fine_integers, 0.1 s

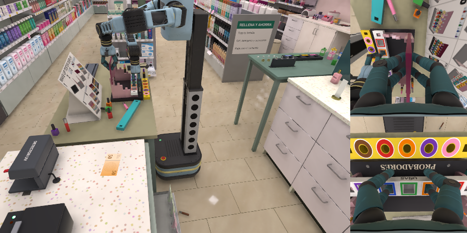R 310 48 961, 0 0 -100, 0 100 0, 58, tips 19 -36 131, 19 38 132, -19 43 131, -19 -42 131. L 454 151 1122, 0 -8 -100, 100 0 0, 1, tips 18 9 130, 19 -8 131, -19 -9 130, -19 8 130. Base. Camera 286 1383 1610, -15 -80 -58, -99 17 3
31014,4821,96118,69,31412,3,5808,1892,-3631,13136,1857,3797,13151,-1857,4289,13109,-1857,-4207,13129,45411,15061,112240,21776,21831,-858,72,1802,853,13004,1857,-838,13054,-1857,-871,13039,-1857,835,13026,0,0,0

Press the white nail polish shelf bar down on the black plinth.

31013,4792,96105,65,31413,12,829,1892,-1132,12436,1857,-3,11951,-1857,189,12009,-1857,-107,12029,45411,14953,112271,21770,21760,-956,0,1765,-1654,11507,1857,3347,9263,-1857,3224,9442,-1757,-3263,9228,-1,7,3
